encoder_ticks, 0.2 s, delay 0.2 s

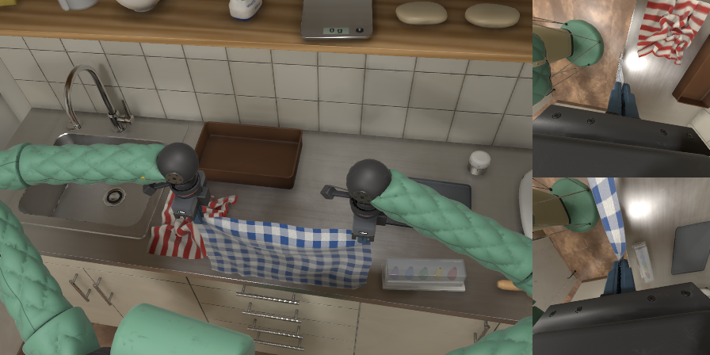R joints 99 63 -66 134 116 -109 -13, 492 -262 341, 0 0 -100, 100 0 0, 3. L joints 123 49 -93 133 -60 91 -6, 489 134 340, 0 0 -100, 100 0 0, 3. Torso joints 675. Base. Camera -120 -258 1351, 58 20 -79, 20 -98 -10
3178,2762,1292,3574,3367,809,1897,3,3449,2608,985,3560,1371,3084,1975,3,675,0,0,2048

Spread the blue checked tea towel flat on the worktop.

3127,2755,1268,3554,3291,831,1860,6,3400,2600,958,3537,1303,3072,1951,5,675,0,0,2048
